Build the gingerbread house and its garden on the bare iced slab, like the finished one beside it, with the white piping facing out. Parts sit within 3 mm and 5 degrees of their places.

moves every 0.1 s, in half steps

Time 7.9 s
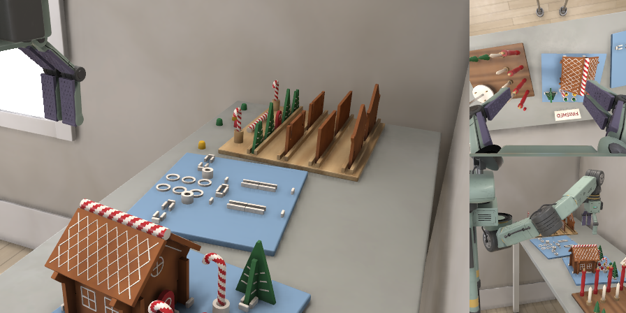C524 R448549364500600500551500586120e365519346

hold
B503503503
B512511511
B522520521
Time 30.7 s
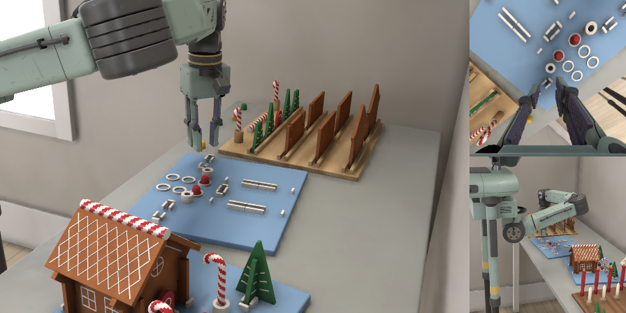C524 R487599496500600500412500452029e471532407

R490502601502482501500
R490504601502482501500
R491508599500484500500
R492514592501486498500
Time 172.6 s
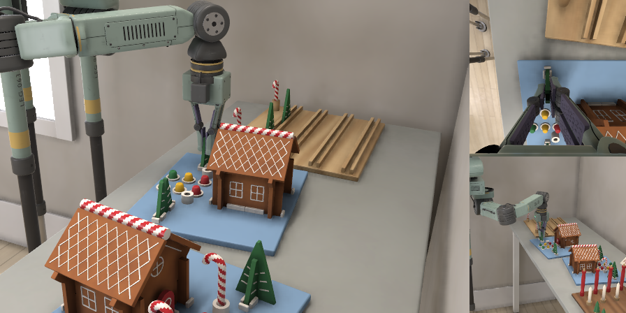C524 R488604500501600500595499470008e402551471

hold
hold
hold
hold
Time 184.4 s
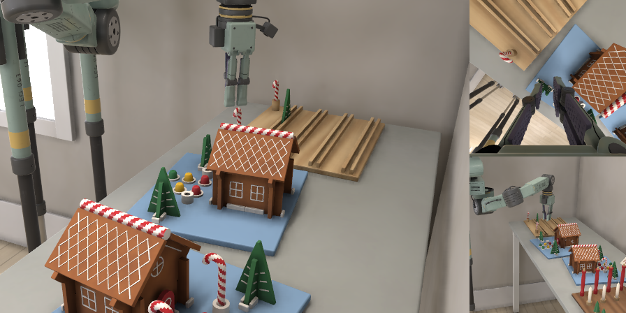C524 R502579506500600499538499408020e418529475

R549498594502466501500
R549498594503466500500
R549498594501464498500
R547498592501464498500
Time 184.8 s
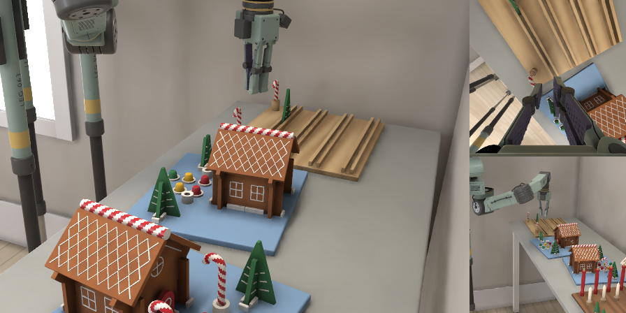C524 R513579526500600499562499421020e438527478

R550496595501464498500
R550496595501464498500
R549498596500464500500
R549500596500464500500
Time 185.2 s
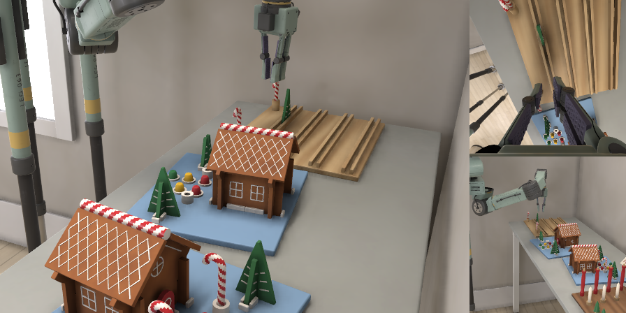C524 R525578548500600499581500442020e459526487

R549506591501470498500
R547514590501474498500
R538528572501482498500
R524538547501492498500
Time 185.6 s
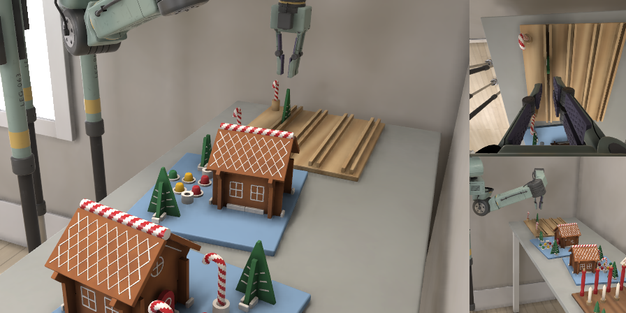C524 R534582567500600499591500459020e476528499

R513534523
R504526508
R500518500
R500510500
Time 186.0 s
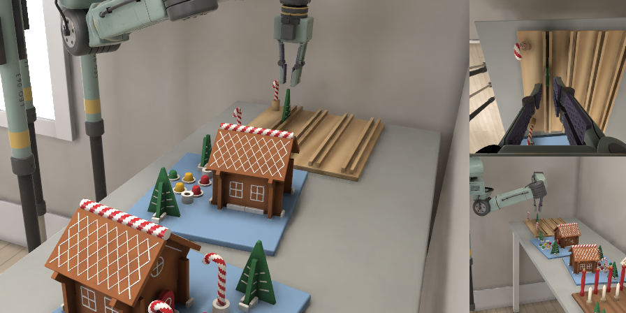C524 R536587570500600500592500460020e479531500

R500504500
hold
hold
R500514500
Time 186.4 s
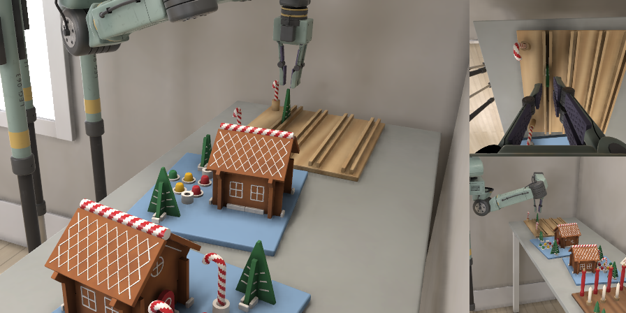C524 R536588570500600500591500460020e479531500

R500528500
R500532500
R498528499
R498518499
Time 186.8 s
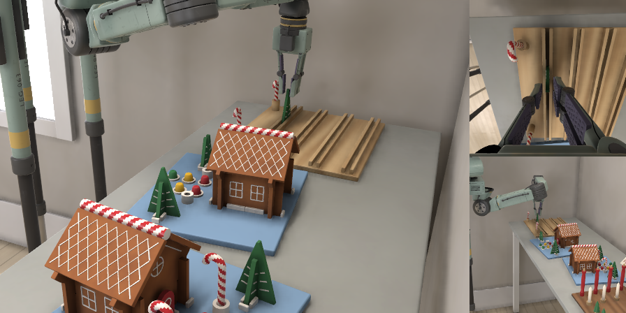C524 R536594570500600500591500460020e479534499

R500510500
hold
hold
R500500500500500500487
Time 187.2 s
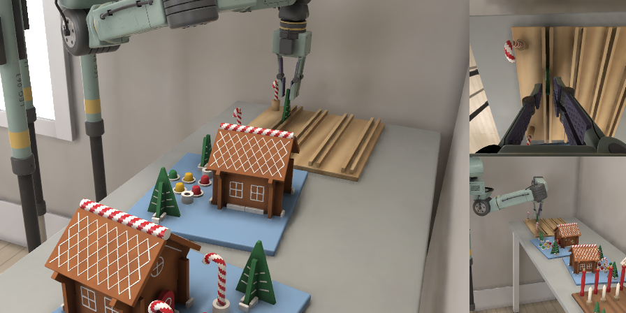C524 R536596570500600500591500460020e480534499

hold
hold
hold
hold
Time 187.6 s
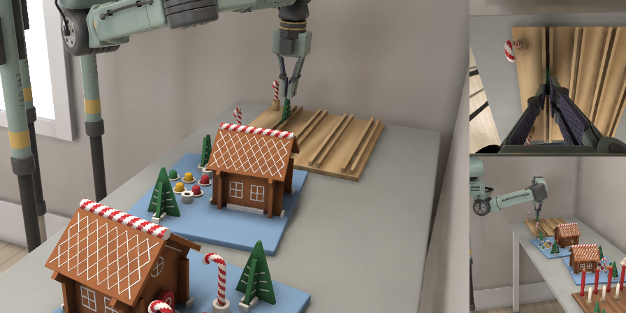C524 R536596570500600500591500460007e480534499

hold
R500484500
R500464500
R500446500
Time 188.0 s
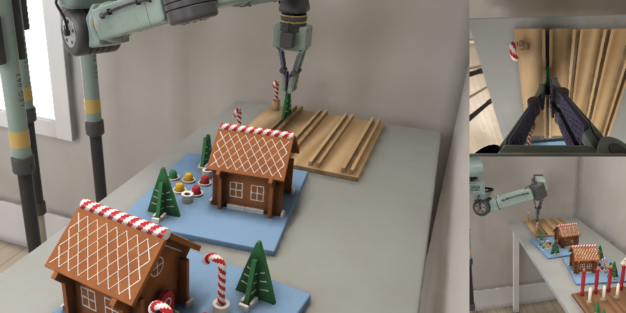C524 R536590570500600500591499460007e479533499

R498434499
R495426491500502500500
R486428479500508500500
R468442453500524500500
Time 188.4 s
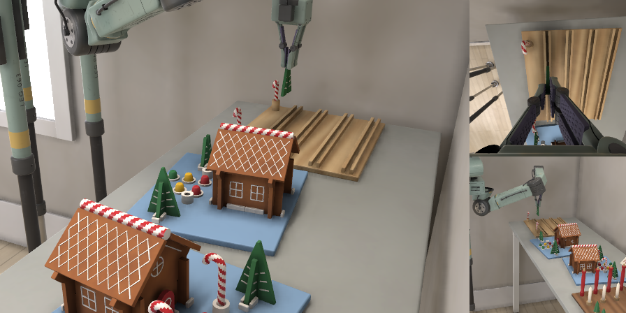C524 R534575566501600500589499455007e475525499

R452462428499540502500e433484453
R442478415499550502500e430512440
R441488413502554501500e423518440
R440494408500558500500e408504446
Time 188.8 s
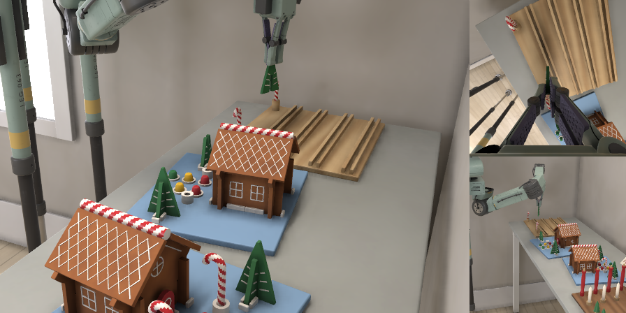C524 R523570550501600500570499429007e459525488

R438494407499560502500
R439494412500558503500
R439496409499558502500
R439496409499556502500
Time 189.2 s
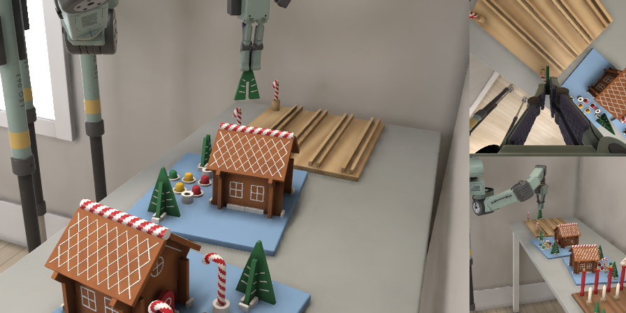C524 R507569528501600499527499404007e436524479

R439494412499556502500
R439496409499558502500
R439502409500556500500
R446516420500546500500
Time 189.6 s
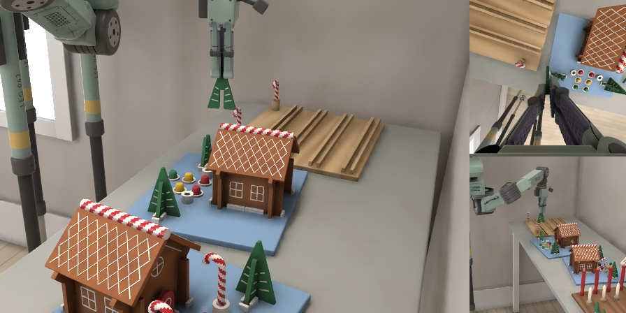C524 R494569508501600499485500401007e413524477

R453530430499536502500
R472536455499520502500
R489534481499508502500
R498526496
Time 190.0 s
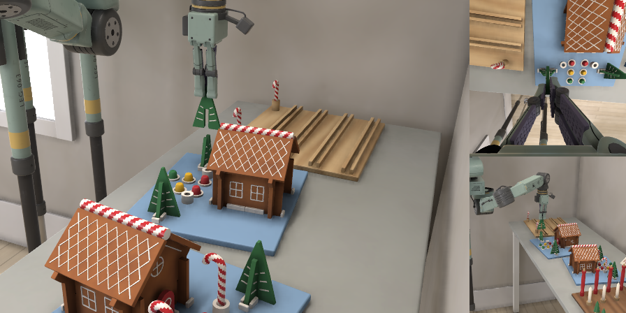C524 R488576500500600499471499404007e402528477

R500516500
R500506500
R500504500
hold
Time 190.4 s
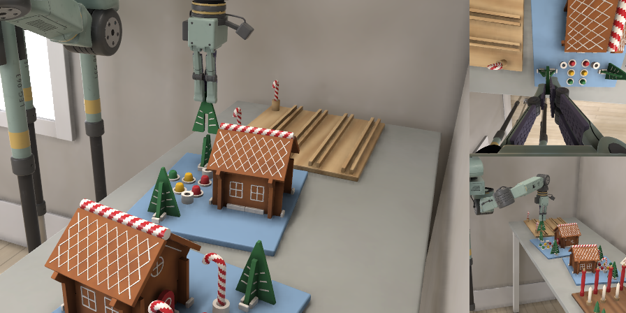C524 R488578500500600499471499404007e402529477

hold
hold
R500512500501498498500
R500524500500498497500
R500532500498498499500
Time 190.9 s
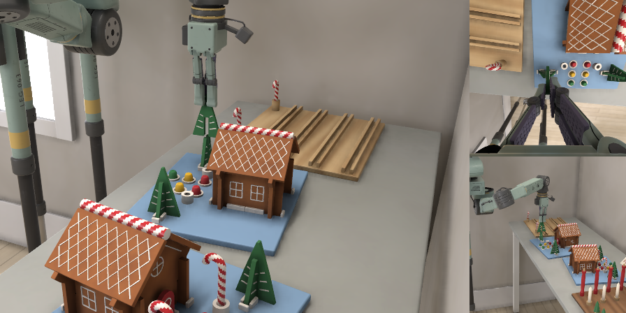C524 R488580500501600499472499404007e402530476

R500534500
R500534500
R499534502
R500534500
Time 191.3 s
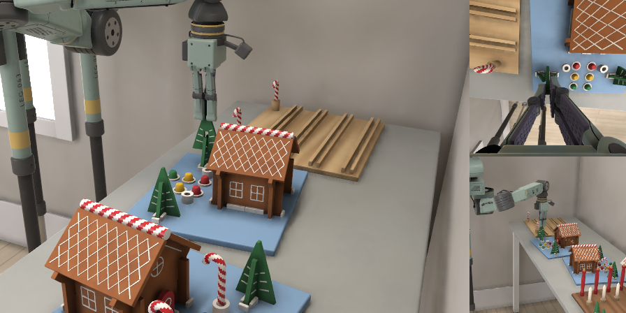C524 R488588500500600499473499404007e401533475

R500532500
R500530500
R502524501
R500514500
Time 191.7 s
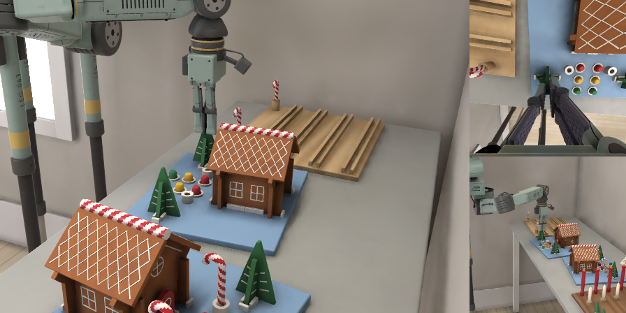C524 R488594500501600499473499404007e402536474

R500508500
R500504500
hold
hold
R500500500500500500508
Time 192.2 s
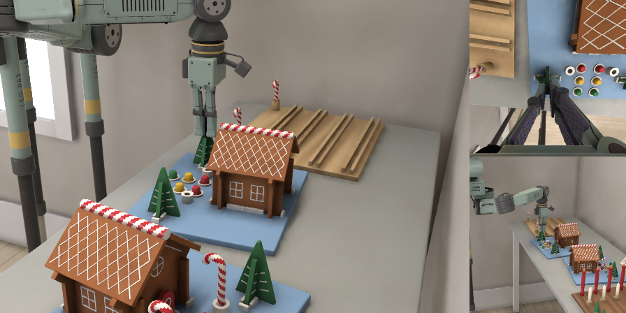C524 R488596500501600499473499404007e402536474

hold
hold
hold
hold
hold
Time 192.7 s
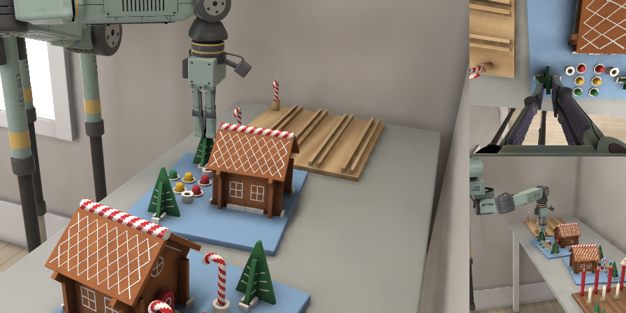C524 R488596500501600499473499404015e402536474

R500486500
R499468502500502500507
R501452506500510500500
R506446512500524500500
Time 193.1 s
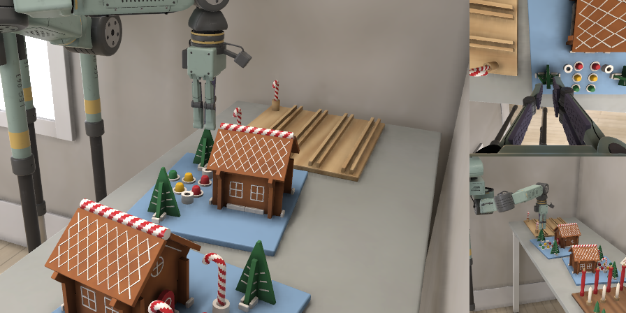C524 R488590501501600498470499405021e402533475

R513454525503546500500
R519470535503564500500e530486500
R522480540503570500500e538494497
R523488546503572500500e542500495
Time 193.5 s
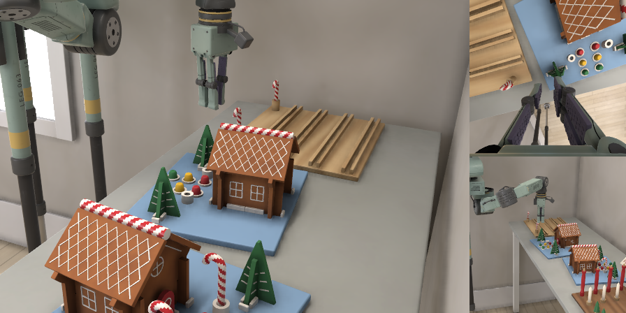C524 R492582507501600500437500422022e407528476

R524494547503574500500e541494499
R524498547503574500500e545502497
R523500546503574500500e545506497
R524502547503574500500e547506498
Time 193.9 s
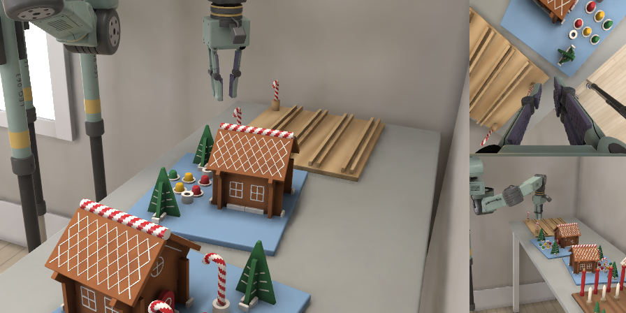C524 R497581518501600501403501474022e417528476

R524504547502574501500e547500501
R523508546503572502500e547504501
R521518542504566501500e539498505
R517526533503552500500e527488508
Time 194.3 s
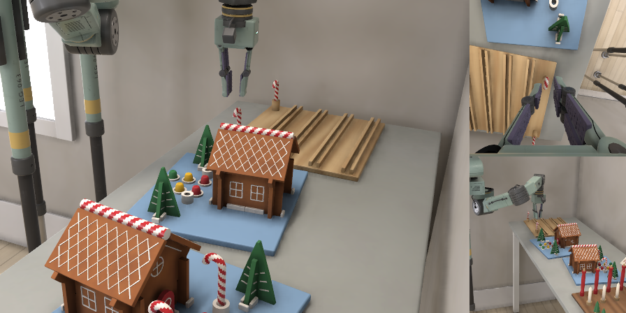C524 R503583528501600502404500527022e427528476

R511526521500532500500
R504522508500512500500
R502514501
R500508500
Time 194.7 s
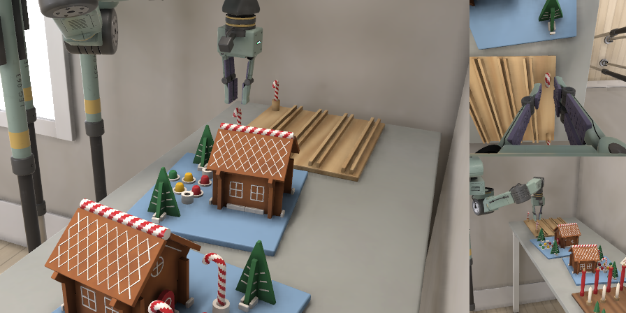C524 R504588531501600502409500541022e430527477

R500504500
hold
R500500500
hold
R500502500
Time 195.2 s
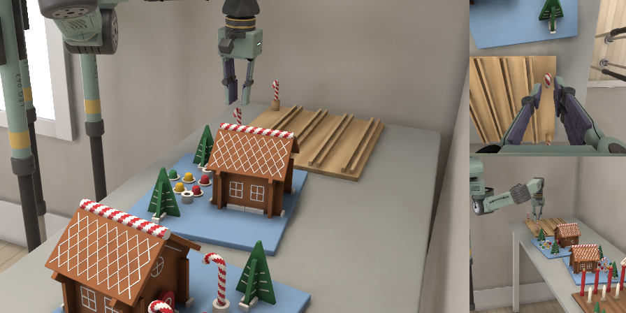C524 R504588531501600502409500541022e430527477

R500512503
R500524503500498500500
R502534501
R502538501
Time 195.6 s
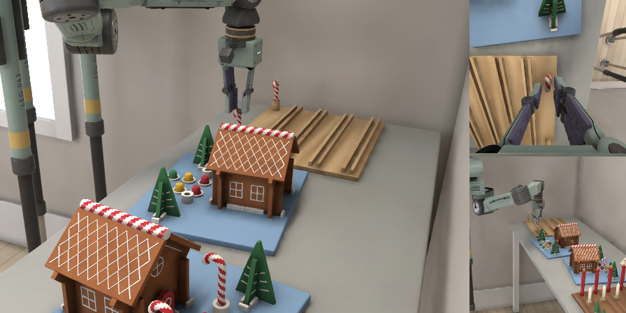C524 R505594531501600502408500540022e431529476

R500532500
R500522500
R500512500
R500506500
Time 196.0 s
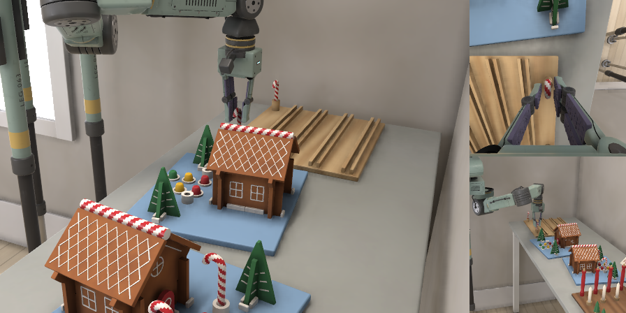C524 R505599531501600502408500540022e432531476

hold
hold
R500500500499500502486
hold
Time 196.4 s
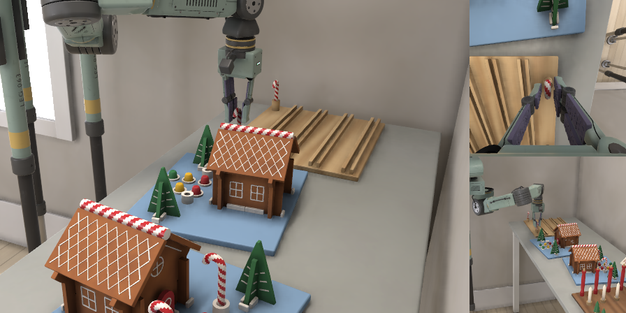C524 R505599531501600502408500540022e432531476

hold
hold
hold
hold
hold
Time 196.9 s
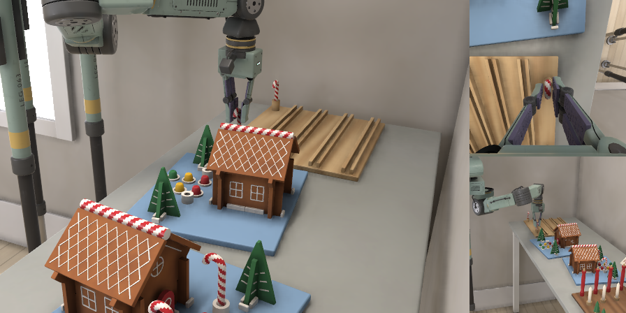C524 R505599531500600502408500540014e432530476

hold
hold
hold
R500484500
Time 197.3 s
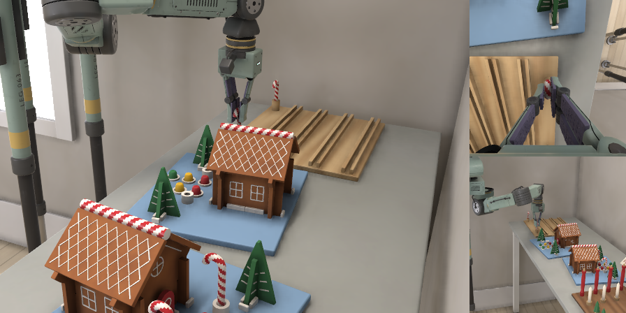C524 R504599531500600502408500540009e432530476

R500466500
R500450497500498497500
R497440490500492500500e486488502
R490438464500478500500e471502495
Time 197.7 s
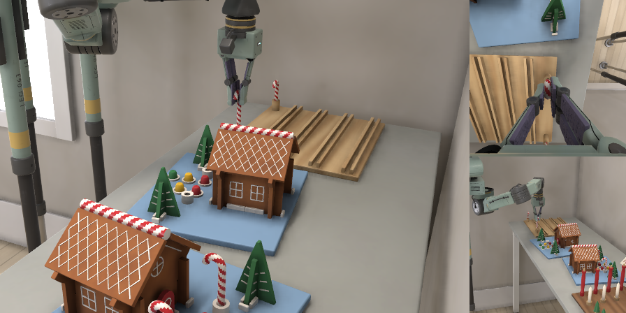C524 R504587529501600502406500535009e430527477

R483446437500462500500e453514489
R475462415500446500500e444532484
R471476404497434500500e443546481
R472490400497432500500e445544486
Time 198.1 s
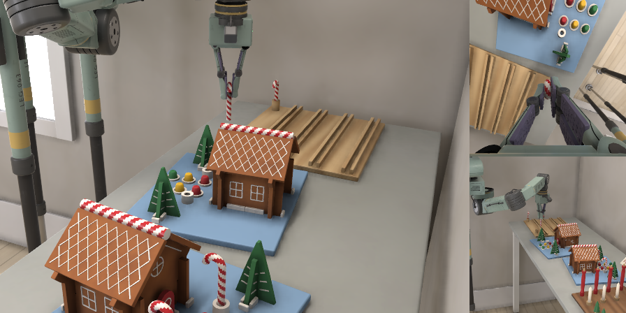C524 R499579513501600502400501500009e418534474

R471496397497430500500e440518496
R470500398497430500500e437494507
R470500398497430500500e444496507
R471502397498430499500e454500507
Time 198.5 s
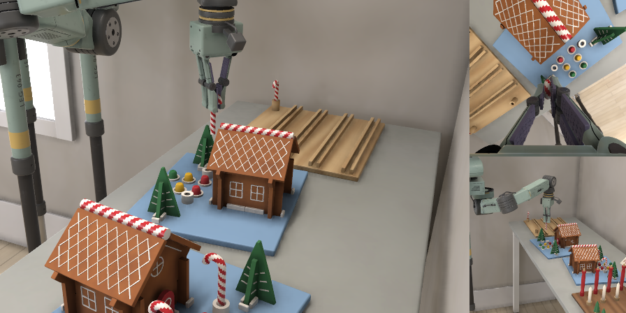C524 R492579488500600501418501443009e405536474

R471504397498430499500e459502507
R472512400497432500500e468512503
R472522402497432500500e475508503
R477538416497444500500e478510503
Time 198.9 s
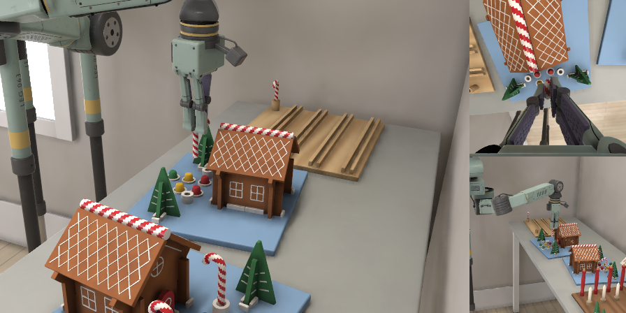C524 R486581469500600501451501413009e398538475

R482550435497458500500
R491548463497476500500
R497538485
R500522497500498500500
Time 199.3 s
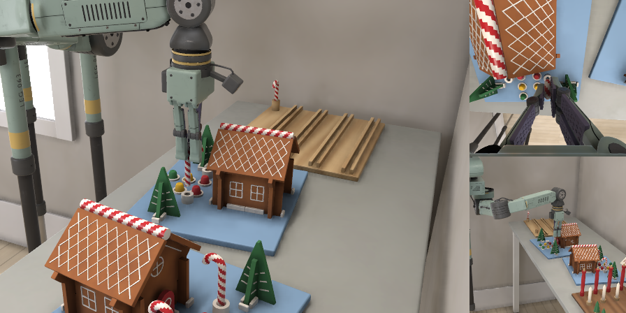C524 R483591459500600500469500405009e395543474

R499514502
R500508500
R500504500
hold
hold
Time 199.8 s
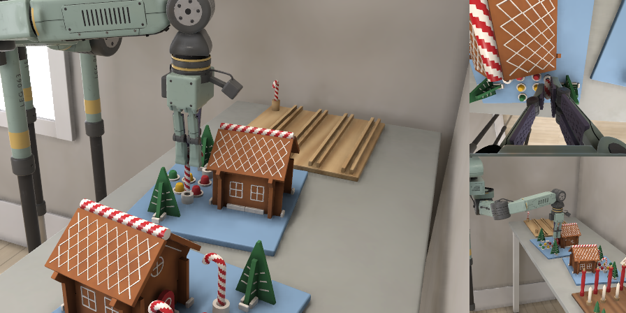C524 R483593459500600500469500405009e395544474

hold
R500502500
R500506500
R500510500
R500510500
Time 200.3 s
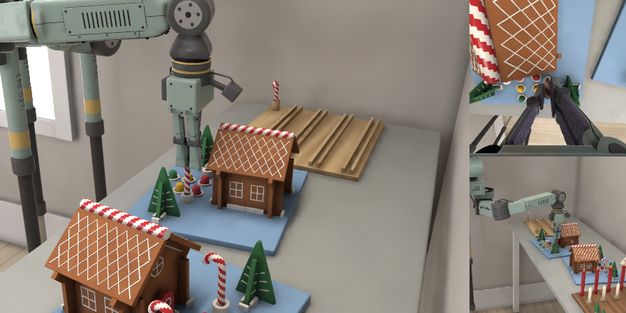C524 R483594459500600500469500405009e395544474

R500510500
R500510500
R500510500
R501512498502500504500
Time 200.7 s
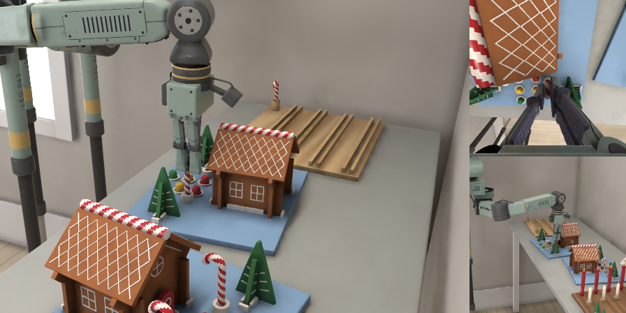C524 R483596459500600500469500405009e395545474

R502510497504498505500
R505510496506498505500
R504508498506498505500
R502506497504498505500
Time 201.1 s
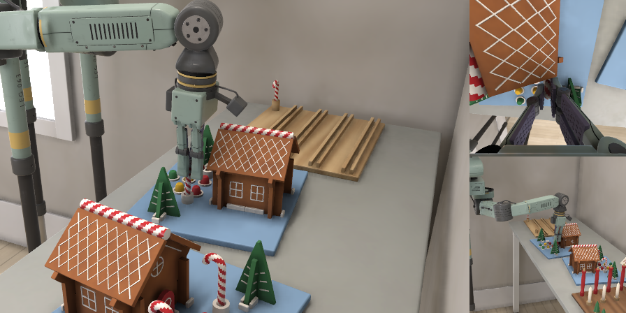C524 R484599459495600505471503404009e398546473

R501504498502500504500
hold
hold
R500500500500500500510
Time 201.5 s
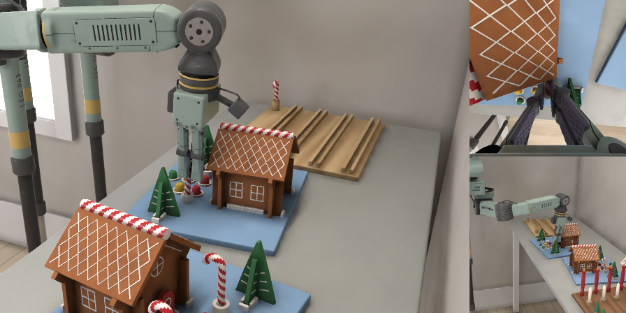C524 R484599459494600505470503405009e400546473

hold
hold
hold
hold
hold
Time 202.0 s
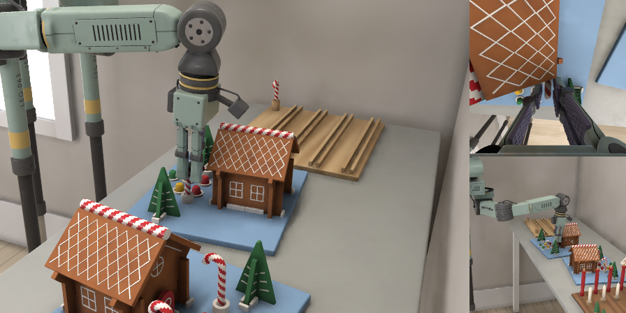C524 R484599459494600505470503405019e400546473

R500484500
R500466500500500500503
R502448501e502464507
R502438507500498500500e505438514
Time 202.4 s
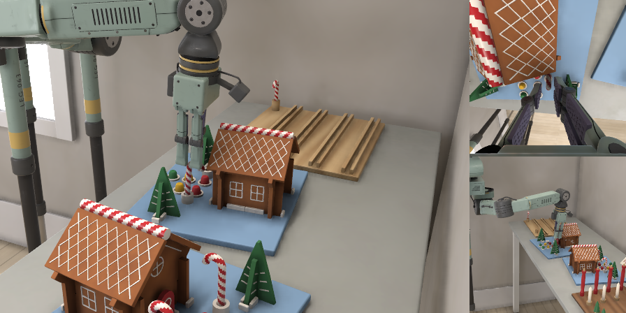C524 R484590459494600505470503405022e400542473

R509428525500494500500e506440515
R514426547501490498500e511454511
R523442571501482498500e515470507
R530460589501474498500
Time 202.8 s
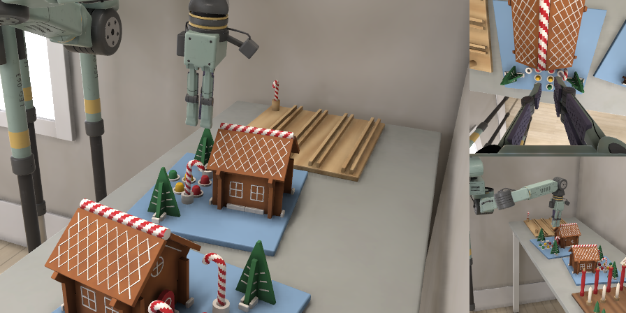C524 R487577468494600505478504402022e402531476

R535476598502468497500
R534488597502466497500
R534496600502466497500
R534500603501466496500
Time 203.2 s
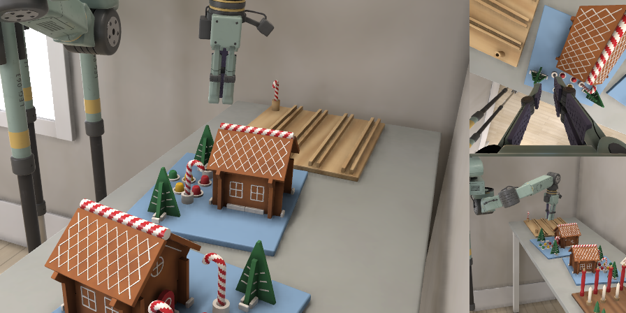C524 R495574490495600504504504400022e410529476

R534500603501466496500
R536500601502466497500
R536502601502466497500e568512497
R536502601502466497500e577514502
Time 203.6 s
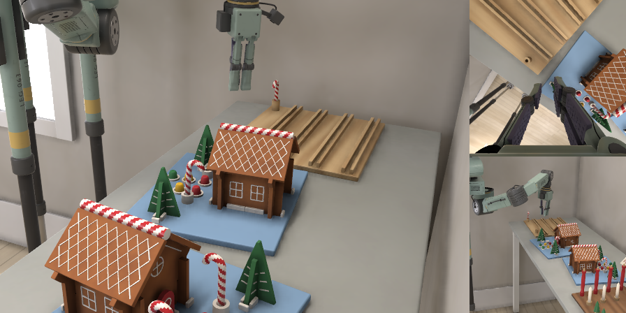C524 R504574516497600504533504406022e423529475

R534500600502466497500
R534500600501466496500
R534500600501466496500
R534500603500466497500
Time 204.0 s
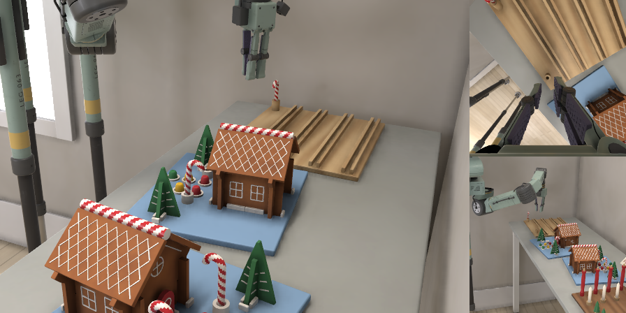C524 R511574535499600503554503416022e441528479

R534500603501466498500
R534502600502466497500
R535500598501466496500
R535500598501466496500
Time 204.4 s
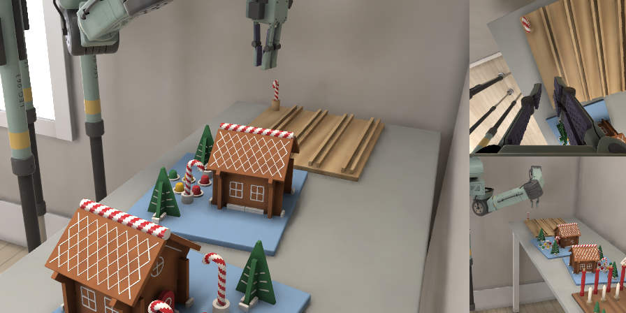C524 R520574561500600503576502435022e461526488

R534504600500468497500
R532508599500468497500
R532520596501470496500
R532532593501476496500
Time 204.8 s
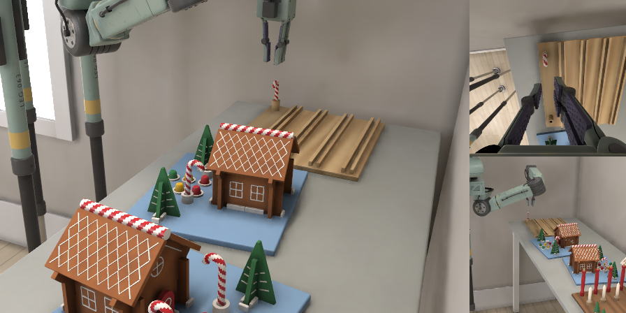C524 R527577582501600502589500455022e478526502

R524544570501484498500
R515548542501492498500
R508540519
R502528507
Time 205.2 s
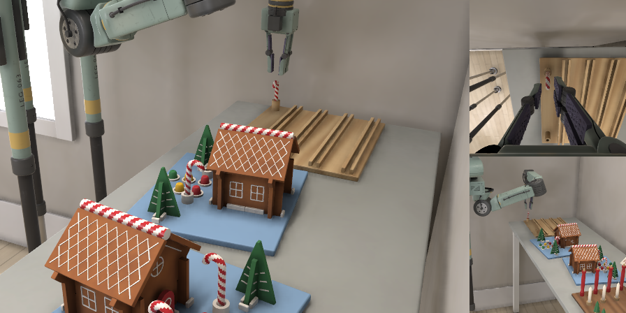C524 R530586591501600502592500460022e487530510

R502516501
R501508498
R498504499
hold
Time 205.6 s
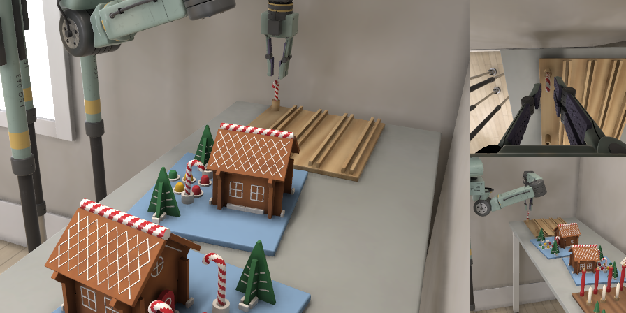C524 R530588591501600502592500460022e487531509

R500500500
hold
R500502500
R500512500
R500524503499502502500
R500534503
